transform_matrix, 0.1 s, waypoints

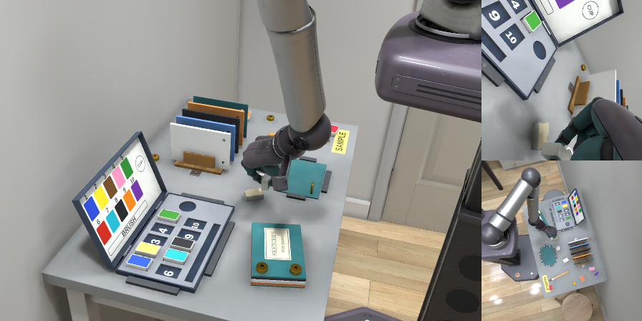R 350 67 62, -3 -46 -89, 100 3 -5, 5, tips 15 31 125, 16 57 126, 6 44 69, -10 41 61, -22 40 55. Base. Camera 27 931 705, 34 -77 -54, -90 -43 4
matrix: -0.053 0.998 -0.028 0.350 0.886 0.034 -0.462 0.067 -0.460 -0.050 -0.886 0.062; gripper: 0.005; thumb: 0.015 0.031 0.125; index: 0.016 0.057 0.126; middle: 0.006 0.044 0.069; ring: -0.010 0.041 0.061; little: -0.022 0.040 0.055
base: 0.000 0.000 0.000

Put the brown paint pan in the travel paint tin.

matrix: -0.186 0.982 -0.010 0.366 0.893 0.165 -0.420 0.070 -0.411 -0.087 -0.908 0.064; gripper: 0.000; thumb: 0.016 0.037 0.123; index: 0.017 0.051 0.125; little: -0.021 0.040 0.055
base: -0.001 0.001 0.000
